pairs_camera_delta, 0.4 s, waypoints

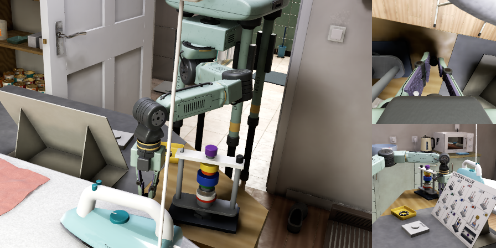R -110 194 1225, -7 90 43, -97 -16 16, 17. Camera 760, 8 -90 -43

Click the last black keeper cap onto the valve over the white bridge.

position x=+44 y=-126 z=-61 rotation rx=-0.1 ry=-0.5 rz=-0.1 grip=-9
